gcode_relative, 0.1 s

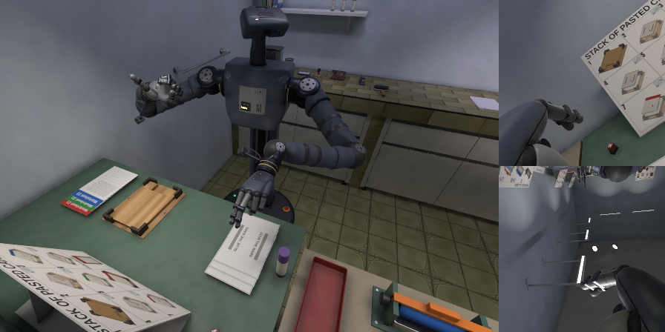R 527 -154 1282, 69 29 67, -16 96 -24, 96, tips 15 -12 123, 24 105 124, 6 106 125, -10 40 67, -22 39 60. L 656 162 990, 54 -5 -84, -83 9 -54, 96, tips 15 12 123, 24 -105 124, 6 -106 125, -10 -40 66, -22 -39 60. Base. Camera 1064 320 1506, -75 -26 -61, -33 94 1

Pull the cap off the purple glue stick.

T1 G91 G1 X23.9 Y-36.6 Z-18.5 A11.0 B10.3 C-1.3 S96.0
